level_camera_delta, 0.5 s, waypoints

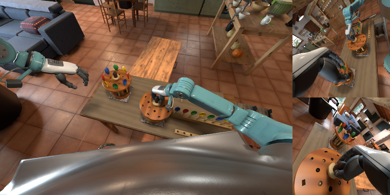R 64 526 308, 0 100 0, -72 0 70, 20, tips 14 29 124, 21 64 126, 4 63 125. L -296 356 286, 0 100 0, -86 0 -50, 28, tips 15 -25 125, 22 -68 126, 4 -68 125. Base. Camera 782, 0 85 52, 100 0 0

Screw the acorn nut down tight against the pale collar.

R499500503500618500485t503514496i499492497m500496498 L500500500500500500501t500501500i500501500m500500500
